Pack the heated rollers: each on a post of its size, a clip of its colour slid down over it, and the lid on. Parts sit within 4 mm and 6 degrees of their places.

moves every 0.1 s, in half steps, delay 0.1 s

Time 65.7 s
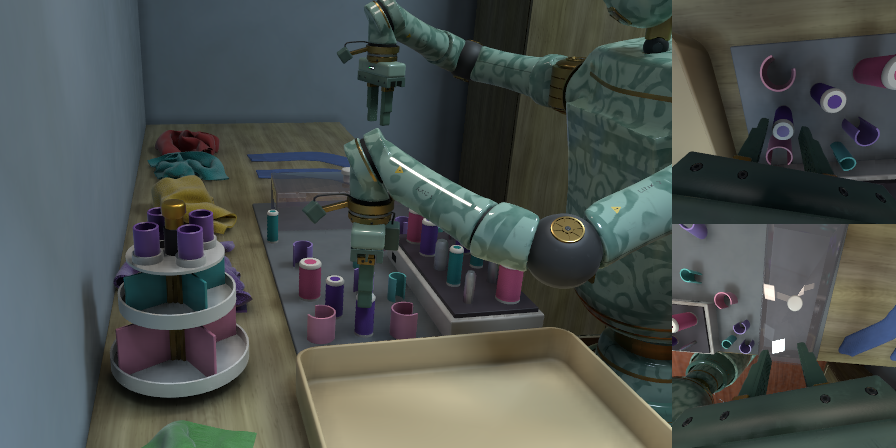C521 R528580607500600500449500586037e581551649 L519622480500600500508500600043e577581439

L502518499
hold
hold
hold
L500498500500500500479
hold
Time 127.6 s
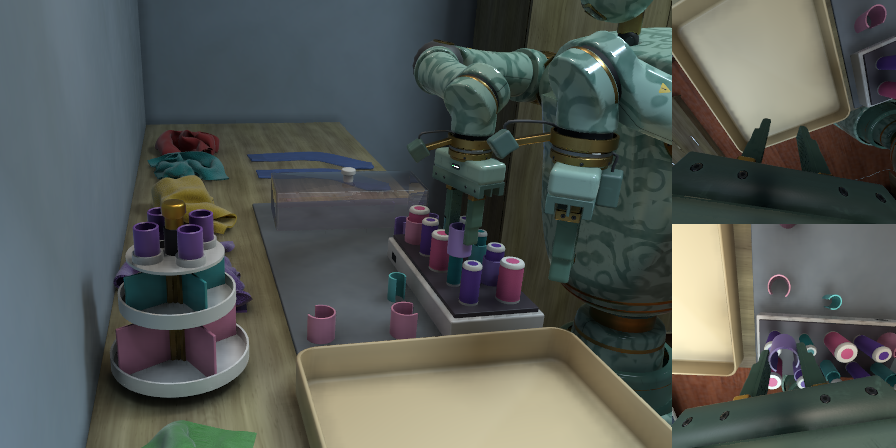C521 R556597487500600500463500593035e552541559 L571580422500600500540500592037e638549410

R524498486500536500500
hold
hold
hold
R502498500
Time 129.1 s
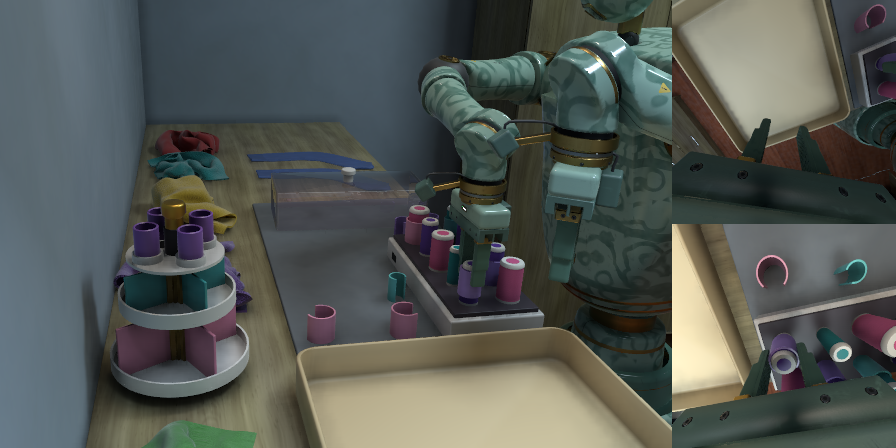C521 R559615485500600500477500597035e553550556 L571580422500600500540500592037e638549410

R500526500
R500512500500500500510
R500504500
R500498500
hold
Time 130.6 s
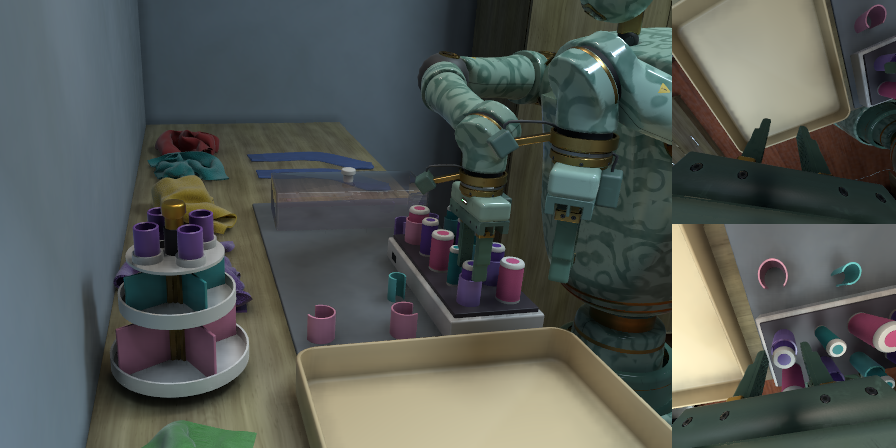C521 R559605485500600500480500598045e553544557 L571580422500600500540500592037e638549410

R467448532500526500500
R448488550502534500500
R438528562502540500500e463512557
R436552564500546500500
R436566562500548500500
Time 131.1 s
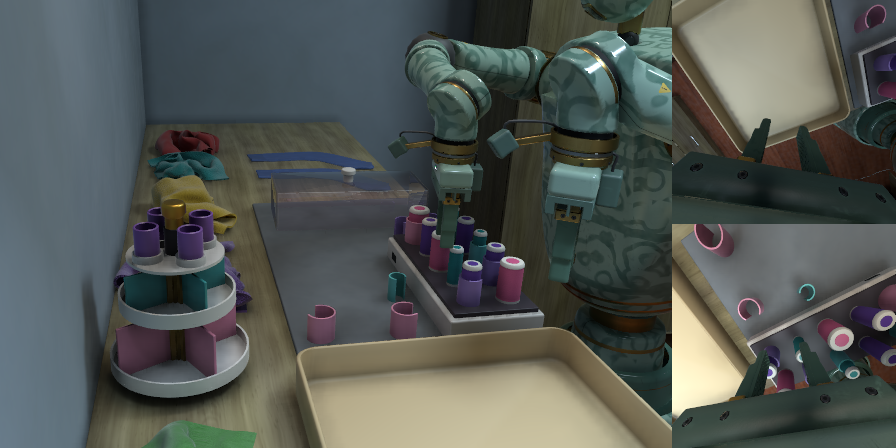C521 R546604498500600500512500599042e546541569 L570580422500600500540500592037e638549410

R439566559500546500500
R448560552500536500497
R458550542500526500497
R476528524500514500500
R492510510500506500500
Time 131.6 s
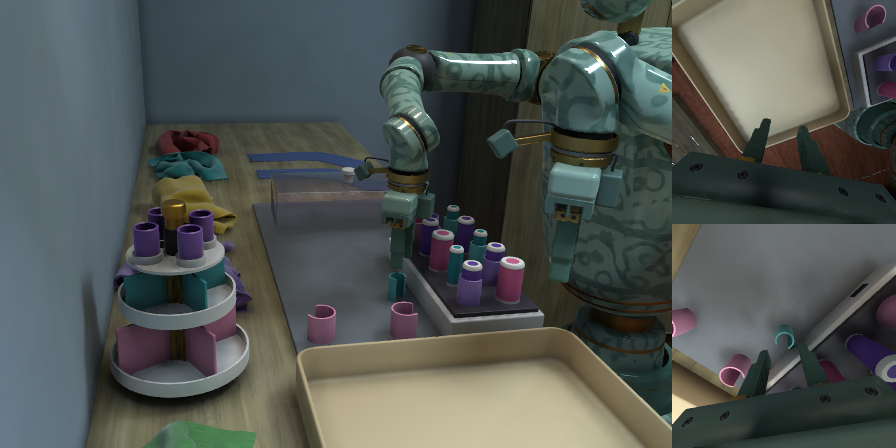C521 R533619509500600500540500592039e541548580 L570580422500600500540500592037e638549410

hold
R502498500
hold
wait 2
R500524500
R500546500
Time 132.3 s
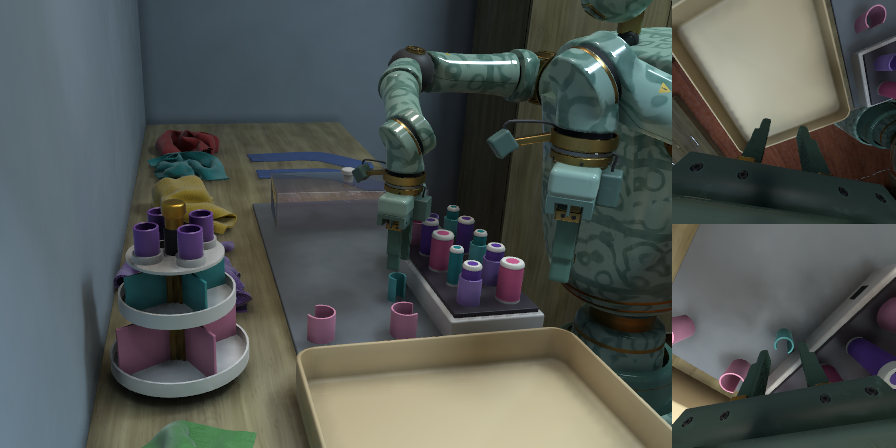C521 R533619509500600500541500591039e541549579 L571580422500600500540500592037e638549410

R500548500
R502536500
R502522500
R502514502500500500478
hold
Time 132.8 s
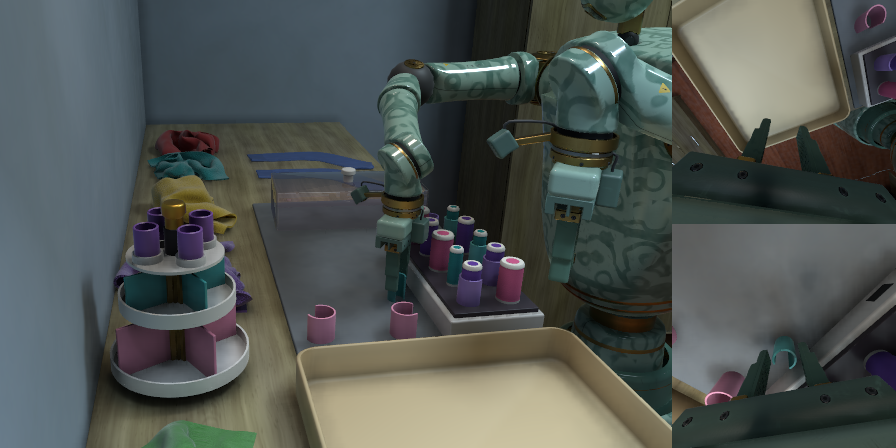C521 R533629509500600500541500591034e541554578 L571580422500600500540500592037e638549410

hold
hold
R500498502500498500500
R502472500500488500500
R504442499500474500500
R511422496500458500500
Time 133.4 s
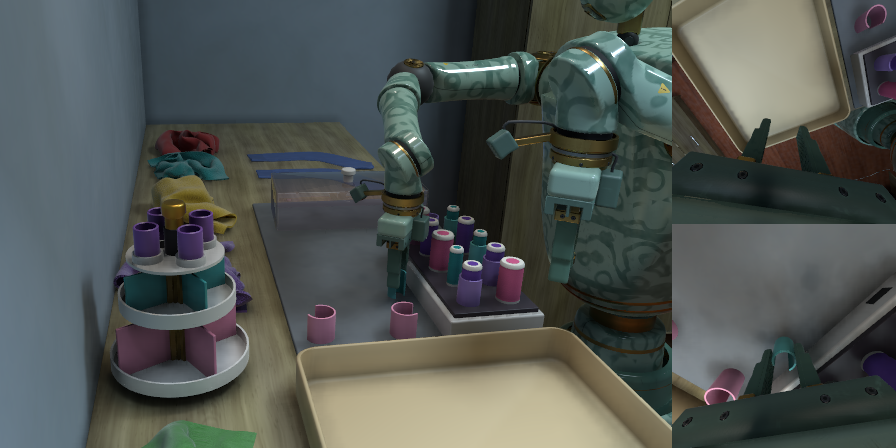C521 R533623509500600500532500595028e541551579 L570580422500600500540500592037e638549410

R517422495500446500500
R521426492500440500500
R527432491500438500500
R536438486500438500500
R544444484502438500500
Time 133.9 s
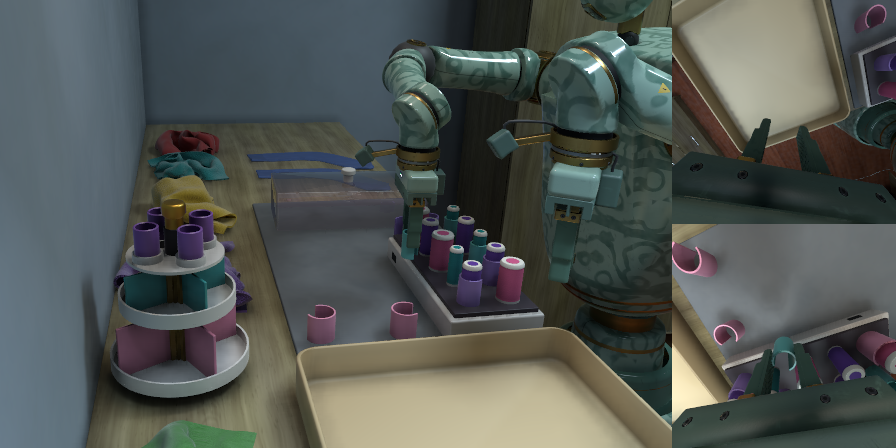C521 R540605507500600499479501598028e541543579 L570580422500600500540500592037e638549410

R551452479502440500500
R559462478500440500500
R563478475500446500500
R557492478500458500500
R536500488500476500500
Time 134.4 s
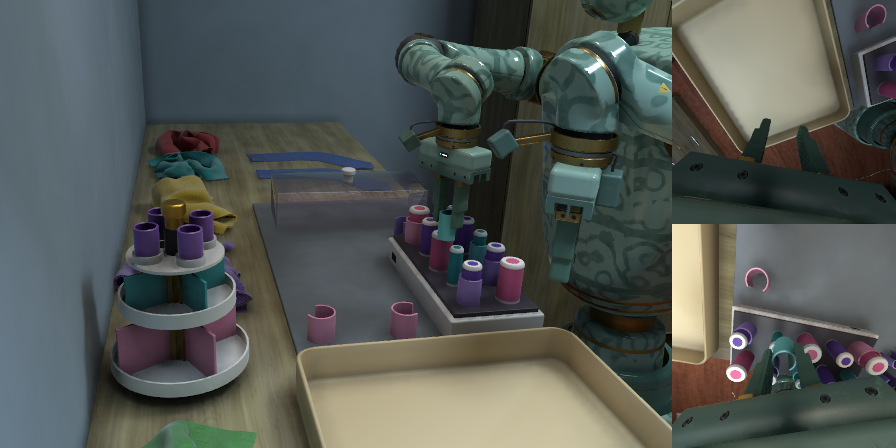C521 R554597501500600500435500576028e544541572 L571580422500600500540500592037e638549410

hold
hold
R500500500
R500502500
R500514498500502500500
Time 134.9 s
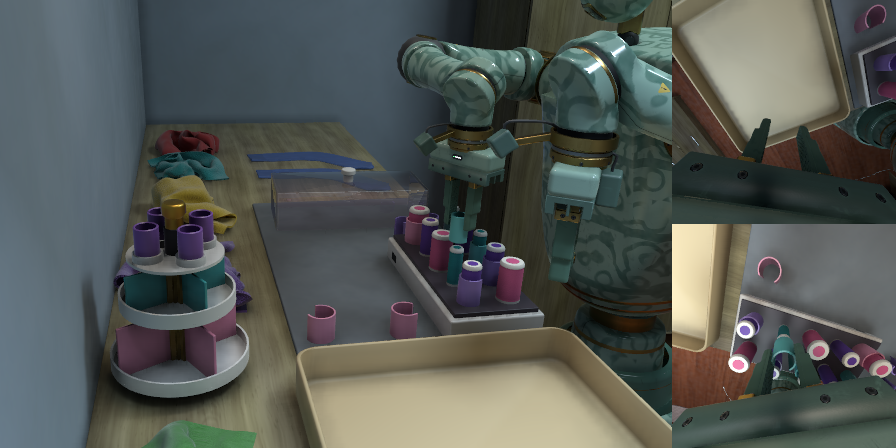C521 R556597500500600500432500573028e545541572 L571580422500600500540500592037e638549410

R498528498
R498542498
R500550500
R500566502e496552501
R498580500
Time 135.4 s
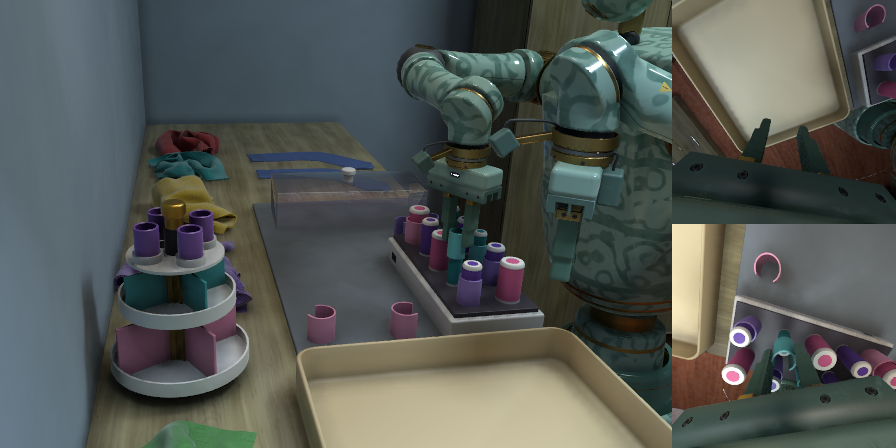C521 R555607500500600500433500574028e544548571 L571580422500600500540500592037e638549410

R500574500
R498558500
R500538500
R500522502500502500510
R500510502500502500509
